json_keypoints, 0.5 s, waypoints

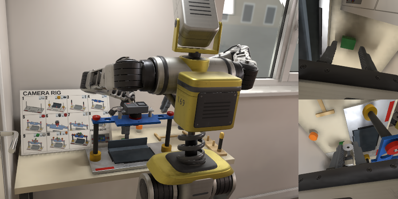R 432 -93 204, 0 34 -94, -100 -2 -1, 25. L 491 84 50, 0 0 -100, 100 0 0, 54. Base. Camera -772 477 668, 88 -36 -30, -35 -93 8
{"right": {"points": [432.1, -133.8, 317.3, 454.6, -92.8, 204.5, 409.8, -93.8, 204.1]}, "left": {"points": [491.3, 84.0, 169.8, 527.9, 84.0, 49.7, 454.0, 84.3, 49.9]}, "base": [0.0, 0.0, 0.000]}

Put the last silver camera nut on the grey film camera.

{"right": {"points": [375.4, -57.3, 382.6, 385.8, -13.7, 269.8, 350.0, -20.3, 269.8]}, "left": {"points": [490.7, 84.5, 169.6, 527.8, 83.7, 49.7, 453.8, 84.9, 49.6]}}
